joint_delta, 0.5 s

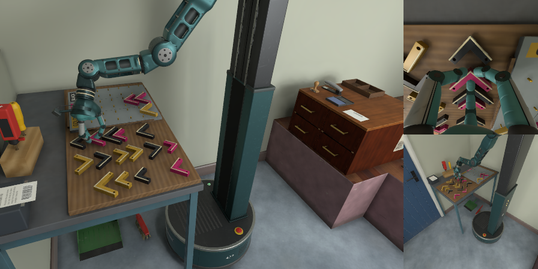R joints 4 29 56 38 -69 108, 568 30 901, 0 0 -100, -51 -86 0, 16, tips 0 -16 151, 13 8 151, -14 8 152. Torso joints 837. Base. Camera 559 945 1487, -37 -75 -55, -91 40 6

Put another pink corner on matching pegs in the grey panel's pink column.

R543462635493396527485t500516491i478487485m524486484 B500500500
